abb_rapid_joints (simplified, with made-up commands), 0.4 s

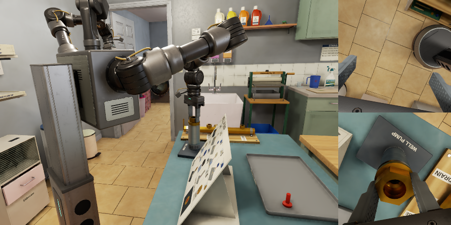R joints 113 26 -118 122 -65 9 -164, 447 -190 181, 1 0 -100, 24 97 0, 46. L joints 4 136 15 115 -65 50 90, 377 434 462, 14 -14 -98, -72 -70 0, 110. Torso joints 807. Base. Camera -309 -820 490, 66 71 -27, 73 -69 -3
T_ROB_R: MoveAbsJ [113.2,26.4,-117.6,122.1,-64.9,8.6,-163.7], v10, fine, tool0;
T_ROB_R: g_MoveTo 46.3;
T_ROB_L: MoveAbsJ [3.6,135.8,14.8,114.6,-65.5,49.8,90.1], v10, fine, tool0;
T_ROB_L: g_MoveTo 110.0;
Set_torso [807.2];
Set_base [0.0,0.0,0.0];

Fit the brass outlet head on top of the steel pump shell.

T_ROB_R: MoveAbsJ [112.5,26.1,-116.8,121.8,-66.0,8.7,-148.2], v10, fine, tool0;
T_ROB_R: g_MoveTo 37.5;
T_ROB_L: MoveAbsJ [3.5,135.8,14.7,114.6,-65.5,49.8,90.1], v10, fine, tool0;
Set_base [0.2,0.0,0.0];
